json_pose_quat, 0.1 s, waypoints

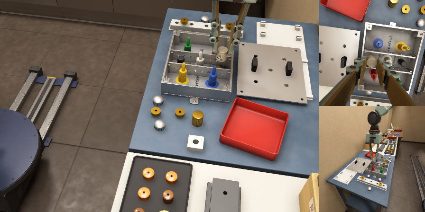R 964 57 115, 1 -1 -100, -100 0 -1, 29. Camera 916 -806 782, -10 66 -74, 99 17 1
{"arm": {"position": [0.964, 0.057, 0.115], "rotation": [0.000, 0.706, -0.708, 0.004], "gripper": 0.029}}

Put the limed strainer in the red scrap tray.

{"arm": {"position": [1.025, -0.064, 0.125], "rotation": [0.000, 0.710, -0.704, 0.000], "gripper": 0.000}}
